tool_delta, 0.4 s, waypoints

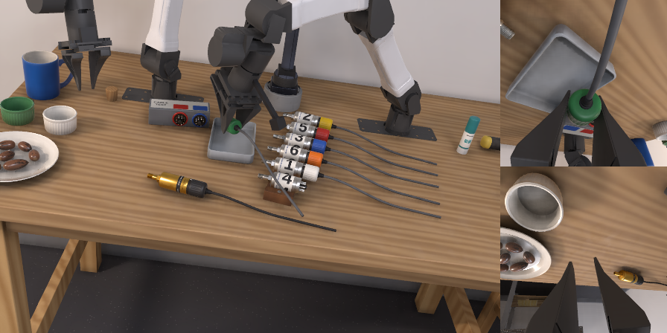R -278 520 1038, 20 92 -33, 87 -2 49, 25. L 34 567 1005, -29 92 25, -86 -13 -50, 31. Camera 637, 7 55 83, 99 -13 0

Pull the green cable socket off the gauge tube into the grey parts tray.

R500500500500500500500 L516506542500500501495
